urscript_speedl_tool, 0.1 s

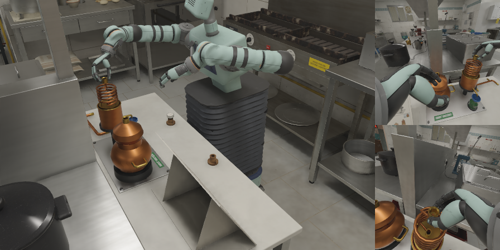R -372 583 1287, 25 83 -50, -89 -1 -46, 19, tips 13 23 104, 18 55 105, 3 54 105. L -95 546 1162, -43 75 51, 77 0 64, 35, tips 12 -16 104, 18 -63 105, 3 -63 105. Base. Camera 927, -2 54 84, 100 3 0

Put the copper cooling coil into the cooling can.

speedl(in_tool([-0.049, 0.000, 0.066, 0.00, 0.00, 0.00]), a=5) # right
rq_move(241) # right
set_thumb([0.000, 0.000, 0.000]) # right
set_index([0.000, 0.000, 0.000]) # right
set_middle([0.000, 0.000, 0.000]) # right
speedl(in_tool([0.000, 0.000, 0.000, 0.00, 0.00, 0.00]), a=5) # left
rq_move(144) # left
set_thumb([0.000, 0.000, 0.000]) # left
set_index([0.000, 0.000, 0.000]) # left
set_middle([0.000, 0.000, 0.000]) # left
set_base([0.000, 0.000, 0.00])
